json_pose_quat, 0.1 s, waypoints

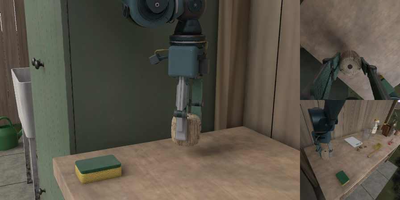R 684 491 961, 0 0 -100, 0 -100 0, 72. Camera 910 -374 1256, -34 91 -24, 94 35 -1
{"arm": {"position": [0.684, 0.491, 0.961], "rotation": [0.002, 1.000, -0.001, 0.000], "gripper": 0.072}}

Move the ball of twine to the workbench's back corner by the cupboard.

{"arm": {"position": [0.686, 0.494, 0.961], "rotation": [0.000, 1.000, 0.000, 0.000], "gripper": 0.069}}
